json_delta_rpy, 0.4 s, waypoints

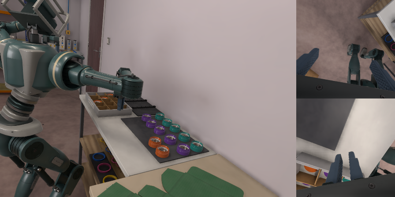R 305 -351 91, 0 1 -100, -100 -2 0, 15. L 358 302 301, 0 0 -100, 0 -100 0, 110. Base. Camera -597 -900 499, 88 37 -30, 43 -89 15

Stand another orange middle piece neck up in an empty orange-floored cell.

{"right": {"position": {"x": -56.4, "y": -143.0, "z": -0.8}, "rotation": {"roll": -0.3, "pitch": 0.0, "yaw": 0.0}}, "left": {"position": {"x": 0.0, "y": -0.2, "z": -0.2}}, "base": {"forward": 0.1, "left": 0.1, "turn_left": 0.0}}
